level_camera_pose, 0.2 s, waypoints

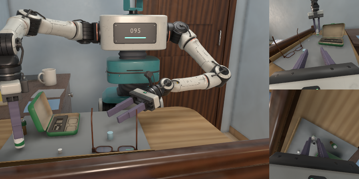R -349 328 625, 0 100 0, -48 0 87, 26. L -69 342 781, -76 26 -59, -61 0 79, 56. Base. Camera 401, 0 29 96, 100 0 0
R413582406500600500452500587026 L483586445424526441439500579056 B500500500

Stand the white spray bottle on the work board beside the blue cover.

R419576410500600500437500578022 L483586445423526441439500579056
